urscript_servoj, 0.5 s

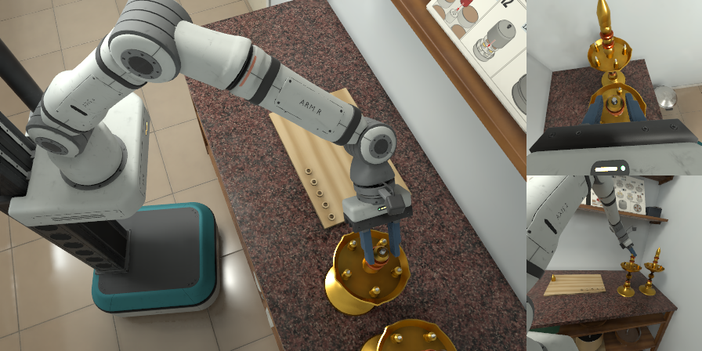R joints 17 39 83 -52 48 -87, 680 -321 315, 14 -65 -74, -98 -22 0, 40. Torso joints 605. Base. Camera 456 -515 1060, 2 45 -89, 100 -8 -2
servoj([0.2892, 0.6728, 1.4528, -0.9034, 0.8428, -1.5123])
rq_move(161)
set_torso([0.605])
set_base([0.000, 0.000, 0.0000])

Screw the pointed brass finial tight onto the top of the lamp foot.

servoj([0.2368, 0.5998, 1.4924, -0.8564, 0.8909, -1.5230])
